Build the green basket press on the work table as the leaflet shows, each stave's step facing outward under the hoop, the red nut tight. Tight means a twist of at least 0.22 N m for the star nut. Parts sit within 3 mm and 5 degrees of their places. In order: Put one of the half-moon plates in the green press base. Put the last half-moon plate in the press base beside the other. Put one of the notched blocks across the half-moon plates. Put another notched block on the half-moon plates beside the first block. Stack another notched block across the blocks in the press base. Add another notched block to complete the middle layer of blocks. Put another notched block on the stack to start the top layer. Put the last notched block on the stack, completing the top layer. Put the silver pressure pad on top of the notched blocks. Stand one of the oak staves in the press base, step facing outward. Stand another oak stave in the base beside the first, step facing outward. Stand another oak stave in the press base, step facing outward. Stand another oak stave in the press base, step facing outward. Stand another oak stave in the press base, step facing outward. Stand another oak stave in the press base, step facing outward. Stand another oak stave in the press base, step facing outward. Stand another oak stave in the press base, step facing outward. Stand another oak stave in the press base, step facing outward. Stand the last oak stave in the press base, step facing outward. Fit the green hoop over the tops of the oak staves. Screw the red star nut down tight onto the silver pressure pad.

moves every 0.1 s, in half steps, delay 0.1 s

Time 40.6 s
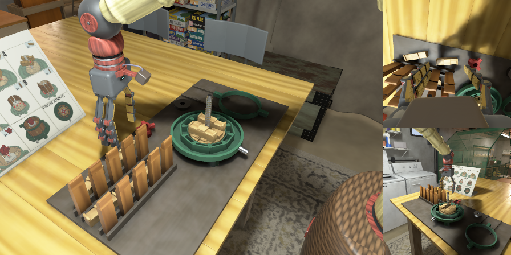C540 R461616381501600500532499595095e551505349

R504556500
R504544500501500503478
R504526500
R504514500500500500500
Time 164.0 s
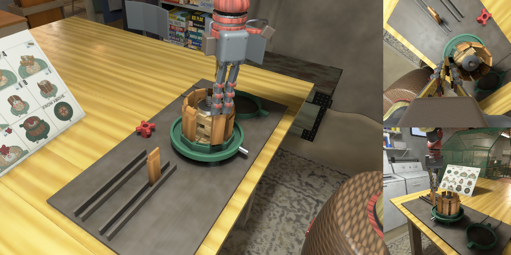C540 R522591376500600498472502596009e605478332

R505502509503492499500
R504506501
R504510500
R504514500
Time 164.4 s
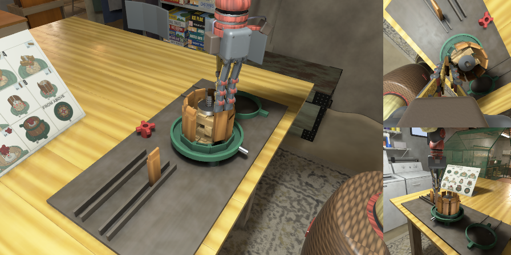C540 R523592379501600499463501593009e605479333

R502510501
hold
hold
hold
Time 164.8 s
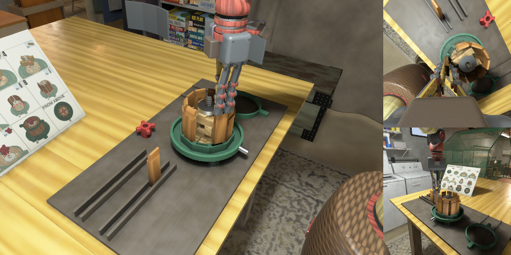C540 R523594379501600499463501593009e604479333

R503504503
R501508509502500501500
R501514509
R502520505
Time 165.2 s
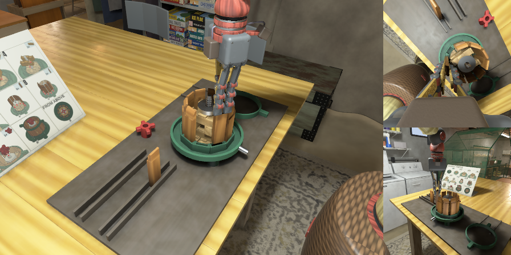C540 R522595380500600500463501593009e603479334

R504522501
R503520499
R503514499
R504508500
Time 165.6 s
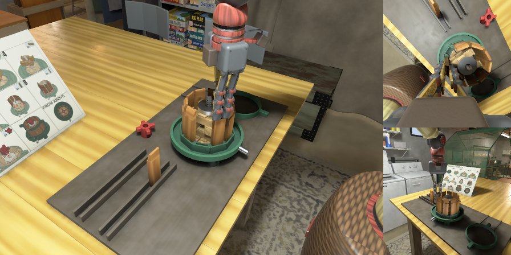C540 R522599380501600500463500593009e602480335

R504504500
hold
hold
R503502499
R502506501
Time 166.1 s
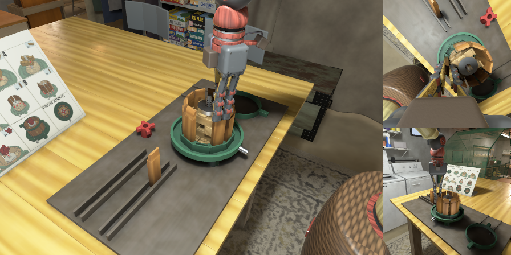C540 R522600380500600500463500593009e601480335

R504510501502500501500
R504512501
R503508499501500503500
R503506499501500503513
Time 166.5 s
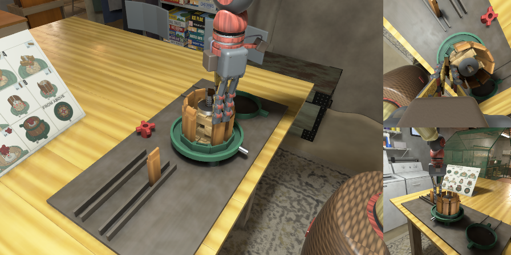C540 R522602380500600501463499593009e601480335

hold
R502502501
hold
hold
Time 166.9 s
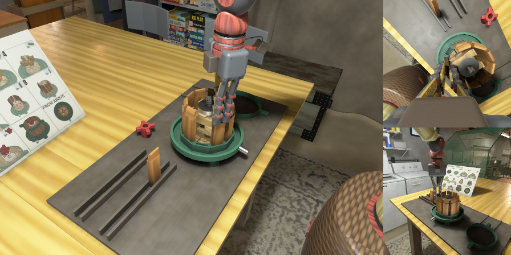C540 R522602380500600501463499593009e601480335

hold
hold
hold
hold
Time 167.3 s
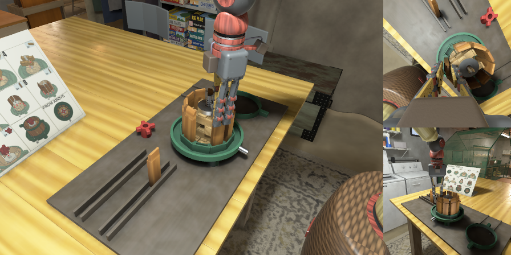C540 R522602380499600501463499593022e601480335

hold
R504492501
R504478501500500500503
R503460499500502500503
R501452496500506500503
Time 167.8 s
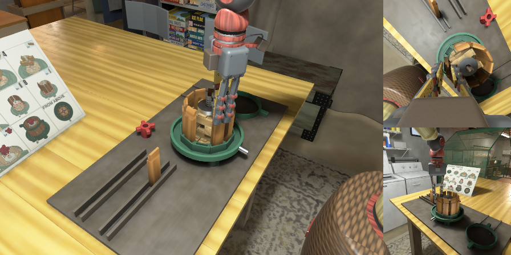C540 R522600380499600501463499593022e602480334

R492464493500520500500
R483484489500538500500
R469498481498560499500
R460502476498578499500
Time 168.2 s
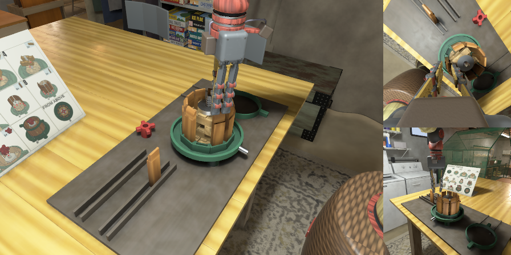C540 R520592379499600502478498598025e604479333

R455502471498588499500
R456500470500592500500
R456500470499594502500
R456500470499594502500
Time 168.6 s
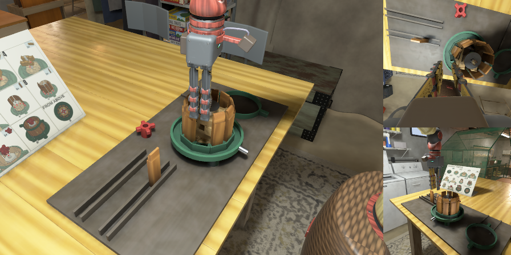C540 R510592373502600502541498591025e597480334

R456500470499594502500
R454502469499594502500
R454502469497594503500
R454500469499594504500
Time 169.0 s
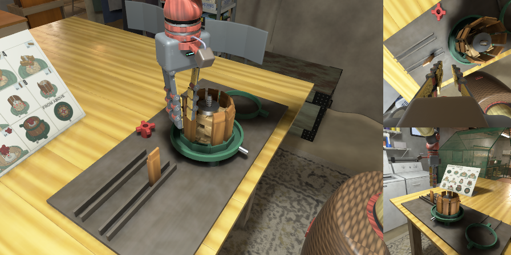C540 R499592366502600501590497543025e589482334

R457502472499592502500
R459500473499588502500
R464500477499574502500
R473504481499558502500
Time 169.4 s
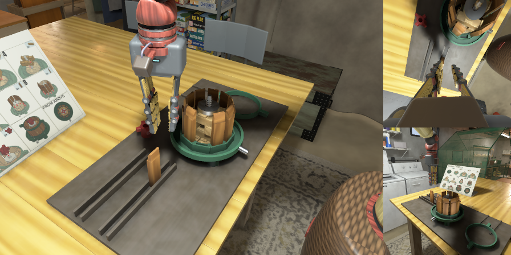C540 R489592360502600501597498475025e582484334

R485518488499538502500
R496534494499520502500
R501544498
R503546499
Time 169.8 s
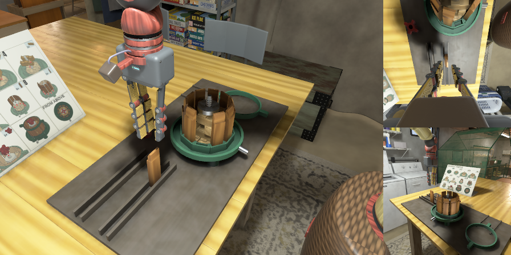C540 R484596357502600500584499447025e578486334

R503536499
R503520499
R502508501
hold
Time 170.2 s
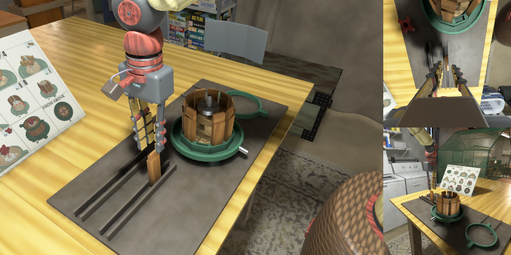C540 R484603357501600500584499446025e575488334

hold
hold
R504506500
R504514500500502500500
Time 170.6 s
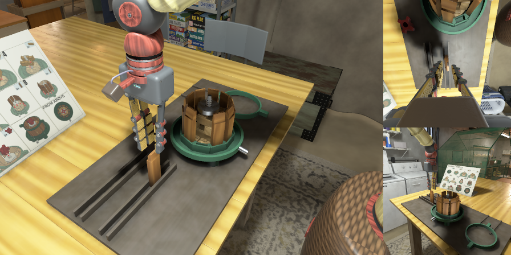C540 R484604357501600500584499446025e575488334

R504526500
R502534501500500500475
R502530501
R504518500
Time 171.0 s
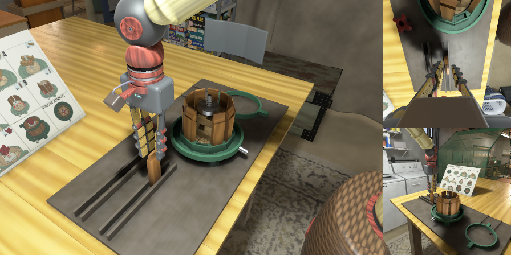C540 R484609357501600500584499446025e573490335

R504508500
hold
hold
hold
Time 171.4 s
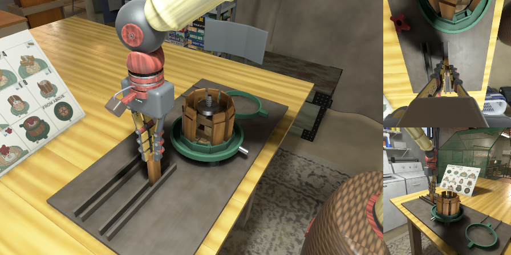C540 R484611357501600500584499446010e572490335

hold
hold
R504492500
R504478500
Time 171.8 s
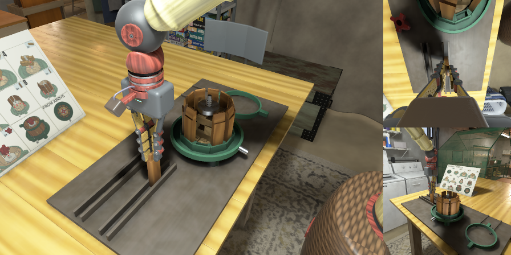C540 R484611357501600500584499446009e572490335

R504450500499498502500
R509428499500494500500
R524422499500478500500
R539434498500458500500
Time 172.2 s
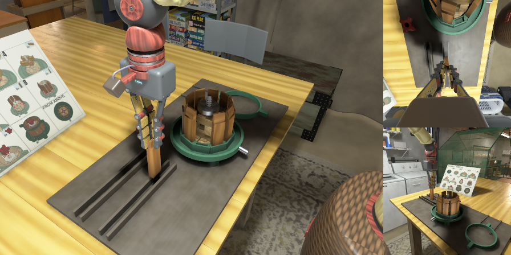C540 R485599356501600500586500449009e577487334

R555460502500436500500
R565484509501418498500
R567498516501408498500
R563502525501404498500
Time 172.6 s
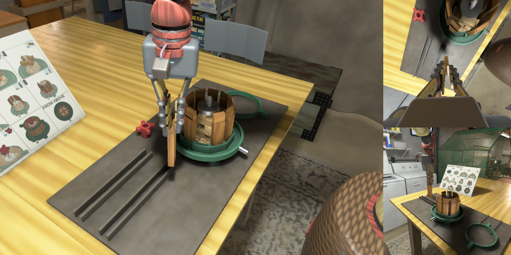C540 R497591357500600500600500499009e589482332

R555502535501404498500
R548500543501404498500
R539500552500406500500
R533502558500410500500
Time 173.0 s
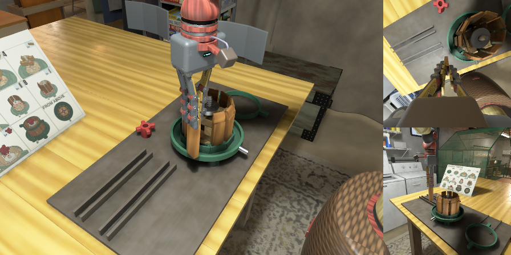C540 R507591364500600500581500559009e597480332

R527502556503420499500
R518502548503436499500
R511500532502458501500
R507500520502476501500
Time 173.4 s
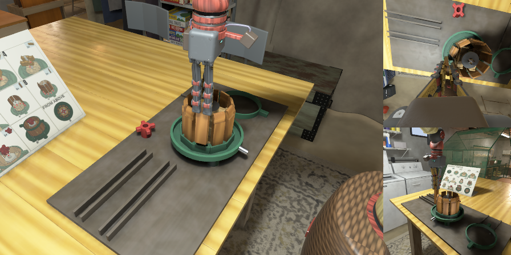C540 R512592377501600499531501595009e598480335

R505502509
R504504501
R503510499
R503514499
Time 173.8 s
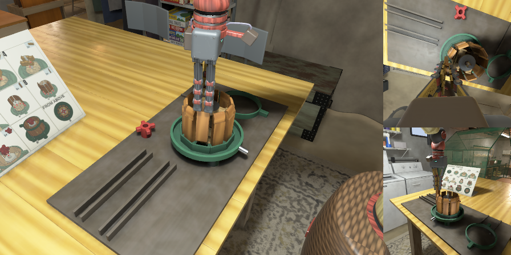C540 R513592378500600500524500597009e598480335

R504512501
R504504501
hold
hold
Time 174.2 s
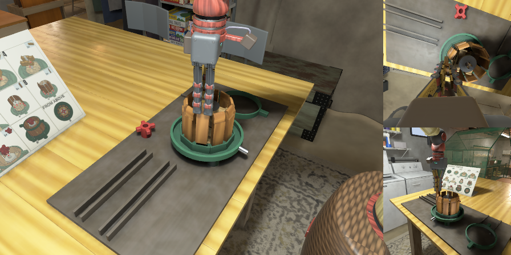C540 R512594378500600500524500597009e597480336

R505502504
R506506507
R505514509
R504522506
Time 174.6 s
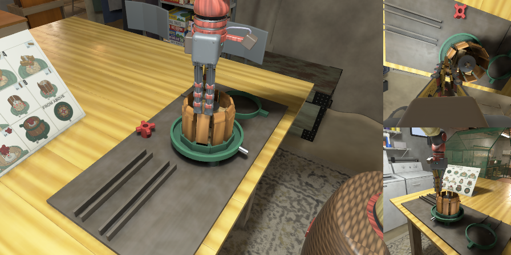C540 R513594379500600500524500597009e597480336

R504524501503500499500
R504522500
R504514500
R504508500
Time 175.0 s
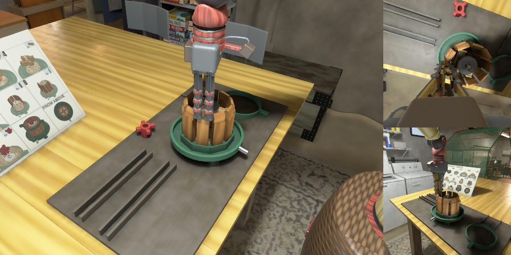C540 R513599380501600501524499597009e595481337

hold
R502502501497500501500
R502500501
hold
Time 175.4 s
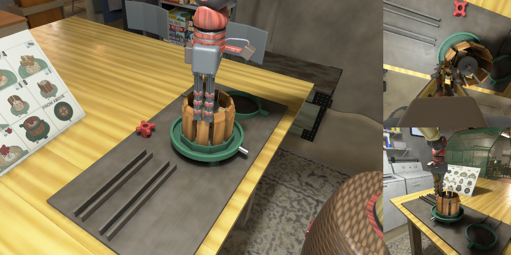C540 R513600380501600501524499597009e595482337

hold
hold
R504502500
R504504500500500500500
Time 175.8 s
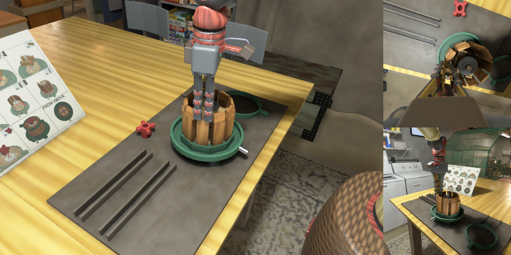C540 R513600380501600501524499597009e595482337

R504510500
R503512499502500501500
R504510501
R504506501501500498513
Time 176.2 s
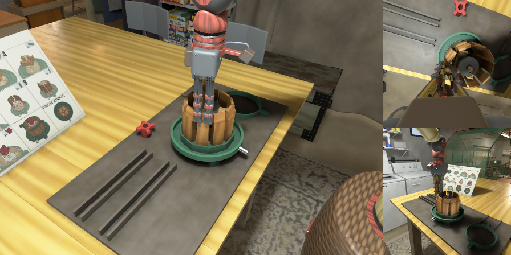C540 R513601380501600502524498597009e594482337

hold
hold
hold
hold
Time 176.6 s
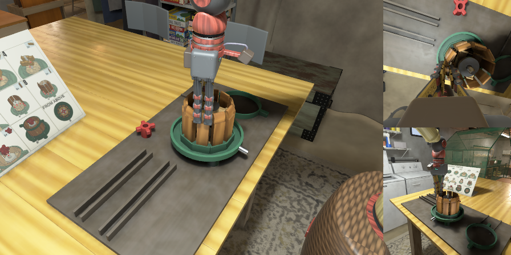C540 R513602380502600501524498597013e594482337

hold
hold
hold
R503492499502500501527
R504478501
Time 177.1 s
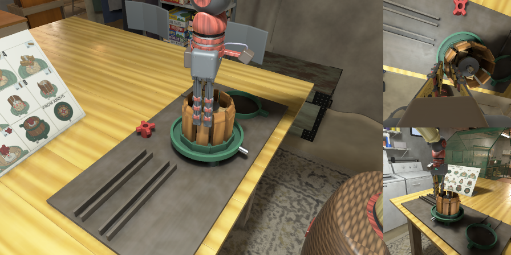C540 R513602380502600502524498597022e593482337

R506454502499502502500
R507438509497508501500
R511444532498522499500
R516466558498542499500
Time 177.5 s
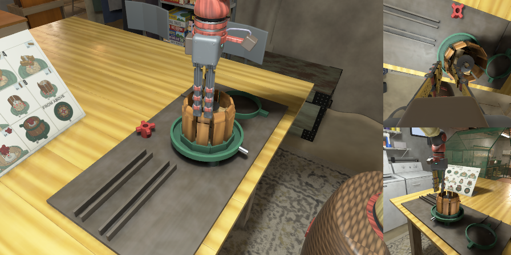C540 R513593381501600502527498596033e597480336

R522486591497564501500
R531500616497582501500
R535502628497590503500
R537502629499594504500
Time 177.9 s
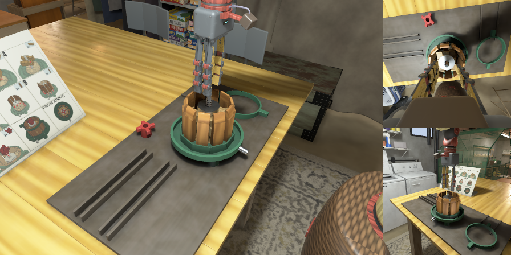C540 R518588399501600499566500575049e596481342

R537504629499596502500
R535512628501596503500
R534536630501594503500
R534566625503590503500
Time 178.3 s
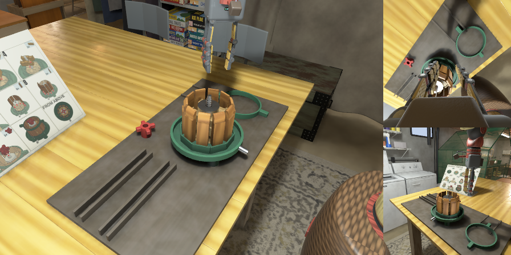C540 R524589427498600498599503513049e593485355

R528594608503578503500
R522610584504562501500
R515610553504542501500
R509598527504522501500
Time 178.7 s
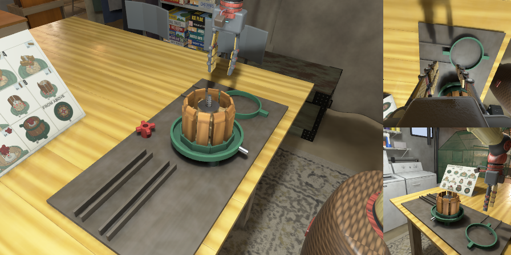C540 R530607451496600500590504456049e588494372

R506574507504508501500
R501554498504502501500
R500532496
R500516496
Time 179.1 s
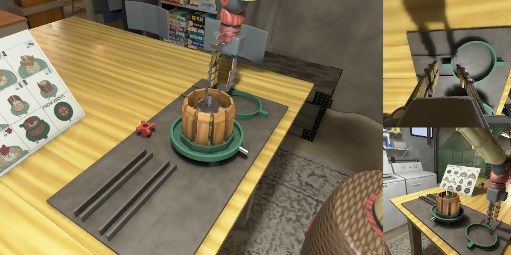C540 R531624455495600501584505446049e585501379

R499506497
hold
hold
hold
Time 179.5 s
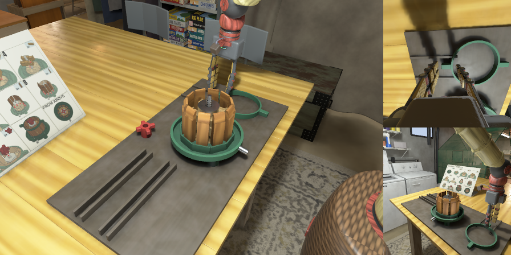C540 R531626455495600502584505447049e584501379

hold
hold
R500500496
hold
R501500496
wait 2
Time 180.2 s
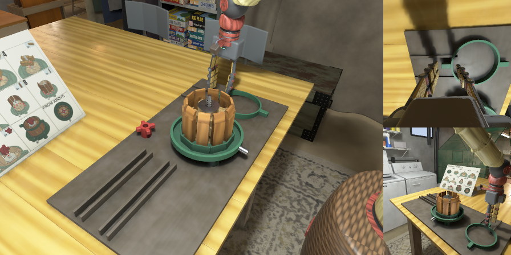C540 R531626454495600502584505447049e584501379

R503508499
R503514499501502498474
R503518499
R501516498
hold
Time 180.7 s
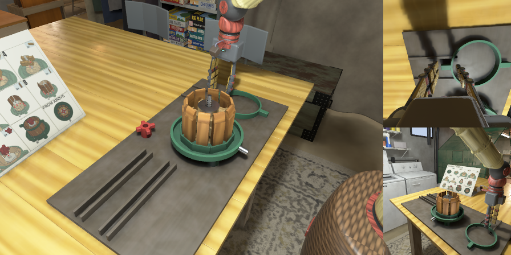C540 R531628455496600502584505446049e584502380

hold
hold
hold
R501502498
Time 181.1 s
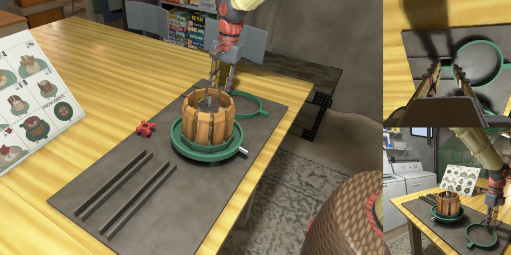C540 R531629454496600502584505446035e584503380

hold
hold
hold
hold
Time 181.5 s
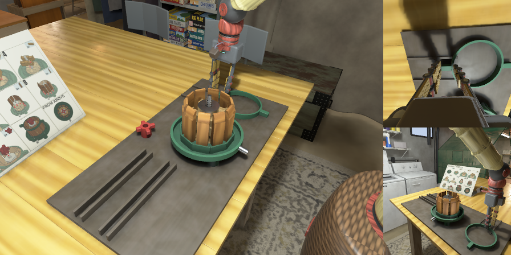C540 R531629454496600502584505446035e583503380

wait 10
R501494498
R501482498
R501450498
R503418497
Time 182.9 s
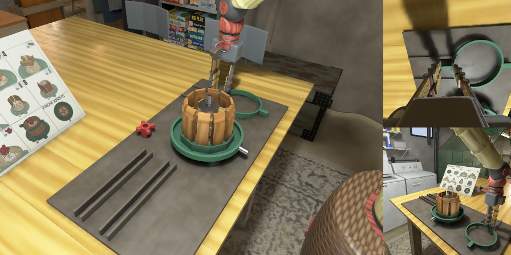C540 R531627455495600502584506446035e584502380

R502390494498502499500
R502382490498506499500
R499378476501522498500
R496382455499544497500
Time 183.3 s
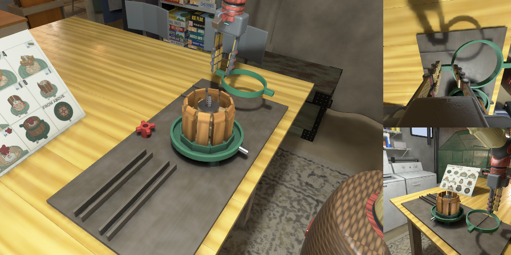C540 R531604453495600503581506442035e589494373

R494386433500566500500
R493398415500582500500
R494428407499592497500
R493462405499594497500
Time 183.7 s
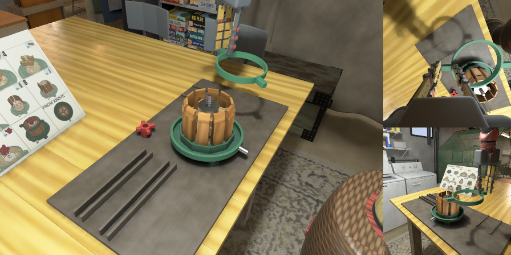C540 R530581439496600507540508409035e595484357

R493488409499594497500
R494498412499592497500
R496500423496578499500
R497498436496562499500
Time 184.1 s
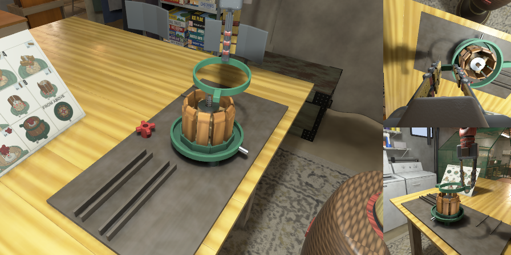C540 R529578419503599510471510405035e599480345

R499498459496542500500
R503506477496522500500
R504524491497508501500
R503538497
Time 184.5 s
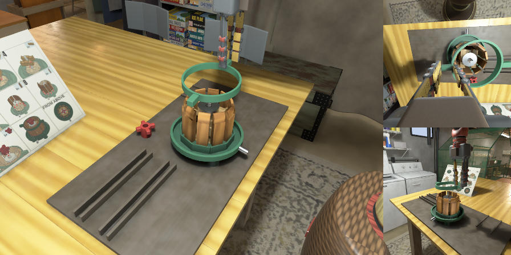C540 R528579412506600508447510416035e600479342

R503532499497500501500
R503518499
hold
hold
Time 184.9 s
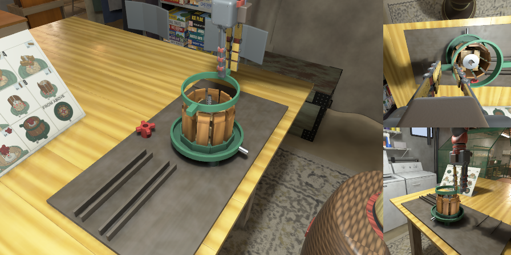C540 R528585411506600507447509416035e599481343

hold
hold
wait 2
R504500501
R504502501
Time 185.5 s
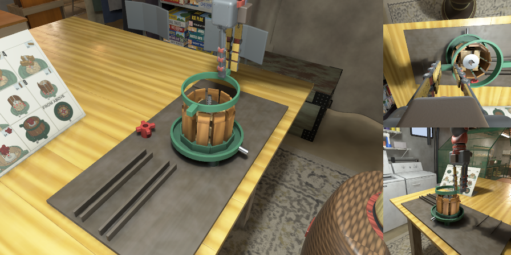C540 R528585411506600507447509416035e599481343

R504500501
hold
hold
hold
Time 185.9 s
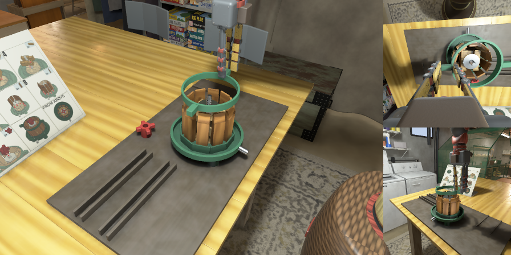C540 R528585412506600507447509416035e599481343

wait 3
R502500501497502501500
R504502501497502503500
R504504501
R504510500499502504500
R504516500
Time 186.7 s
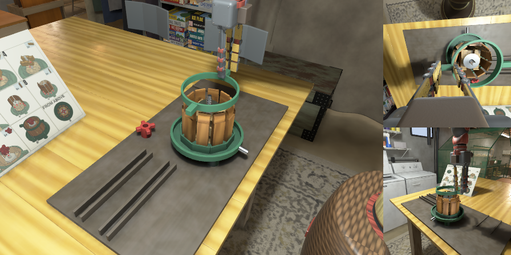C540 R528586412506600506446508416035e599481343

R504520500
R504522500
R504524501
R504522500
